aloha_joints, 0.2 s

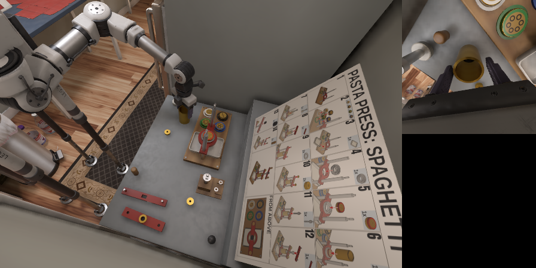R joints -86 101 104 105 83 75 104, 642 287 70, -1 0 -100, 86 -51 -1, 68. Torso joints 608. Camera 834 -251 753, -10 54 -84, 96 27 6
[-1.497, 1.756, 1.810, 1.825, 1.445, 1.304, 1.816, 0.62, 0.608]

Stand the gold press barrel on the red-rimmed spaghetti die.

[-1.497, 1.753, 1.813, 1.825, 1.450, 1.301, 1.815, 0.62, 0.608]
